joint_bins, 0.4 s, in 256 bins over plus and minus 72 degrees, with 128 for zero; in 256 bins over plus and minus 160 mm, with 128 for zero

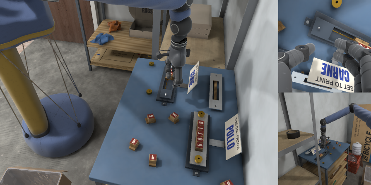R joints 0 106 -19 106 -66 12 37, 520 -750 102, 3 4 -100, 36 93 4, 40, tips 0 -32 177, 15 30 178, -15 31 178. Torso joints 682. Base. Camera 34 -1345 761, 33 63 -70, 88 -47 -1

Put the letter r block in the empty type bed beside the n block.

143 128 112 125 127 126 193 67 128 128 128 128 128 128 128 128 128 128 128 128 128
